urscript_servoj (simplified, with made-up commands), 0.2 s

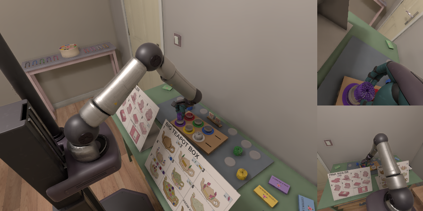R joints -3 58 -2 81 55 48 -119, 589 129 105, -1 0 -100, 17 99 0, 35, tips 15 21 124, 24 72 126, 7 71 125, -10 42 56, -22 42 51. Torso joints 779. Base. Camera 113 -509 816, 36 70 -62, 86 -50 -7
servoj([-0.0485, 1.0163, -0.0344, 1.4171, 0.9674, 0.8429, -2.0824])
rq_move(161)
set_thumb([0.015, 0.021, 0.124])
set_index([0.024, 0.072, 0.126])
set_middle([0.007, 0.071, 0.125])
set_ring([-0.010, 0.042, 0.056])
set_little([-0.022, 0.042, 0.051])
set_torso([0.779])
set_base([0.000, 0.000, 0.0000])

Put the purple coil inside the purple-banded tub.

servoj([-0.0496, 1.0304, -0.0340, 1.4095, 0.9653, 0.8442, -2.0774])
rq_move(201)
set_thumb([0.016, 0.034, 0.122])
set_index([0.023, 0.064, 0.124])
set_middle([0.006, 0.065, 0.123])
set_ring([-0.011, 0.042, 0.056])
set_little([-0.021, 0.041, 0.052])
